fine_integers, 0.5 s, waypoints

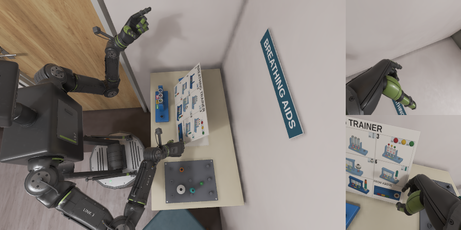R 534 -115 917, 9 45 -89, 96 -27 -4, 19, tips 15 23 125, 15 71 125, 6 43 74, -10 40 66, -22 39 59. L 486 266 1367, 52 -64 57, -63 -74 -25, 72, tips 15 12 123, 15 -106 124, 6 -43 75, -10 -40 66, -21 -39 60. Base. Camera 497 -324 1862, 5 36 -93, 98 -21 -3
53358,-11464,91730,-22226,-16726,-4980,1948,1479,2262,12450,1538,7113,12519,648,4307,7358,-993,4010,6582,-2164,3930,5938,48637,26556,136740,10485,-7163,23126,7178,1512,1230,12299,1535,-10557,12375,631,-4339,7468,-980,-3969,6577,-2130,-3877,5956,0,0,0

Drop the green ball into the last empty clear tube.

60053,-30143,89290,-24944,-15862,-3479,1960,1491,2271,12451,1460,7161,12556,644,4339,7308,-995,4035,6532,-2146,3931,5950,48653,26483,136721,10491,-7146,23122,7157,1503,1195,12310,1559,-10567,12420,629,-4314,7481,-988,-3978,6572,-2065,-3864,5947,10,17,3
